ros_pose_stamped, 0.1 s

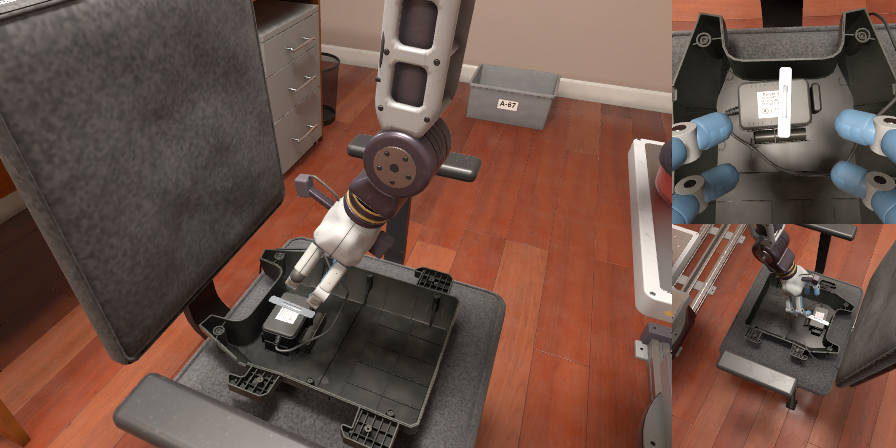R 785 189 606, 46 0 -89, -1 -100 0, 60, tips 19 -38 138, 18 38 138, -18 38 138, -18 -38 138. Base. Camera 552 634 1085, 33 -72 -61, -91 -41 -1
pose: {position: {x: 0.7847, y: 0.1890, z: 0.6060}, orientation: {x: 0.971, y: -0.005, z: 0.238, w: 0.001}}
gripper: {position: 0.0601}
thumb: {thumb_x: 0.0185, thumb_y: -0.0380, thumb_z: 0.1383}
index: {index_x: 0.0184, index_y: 0.0382, index_z: 0.1383}
middle: {middle_x: -0.0184, middle_y: 0.0383, middle_z: 0.1383}
ring: {ring_x: -0.0184, ring_y: -0.0381, ring_z: 0.1382}
base: {forward: 0.0000, left: 0.0000, turn_left: 0.000}

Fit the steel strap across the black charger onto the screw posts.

finished: true
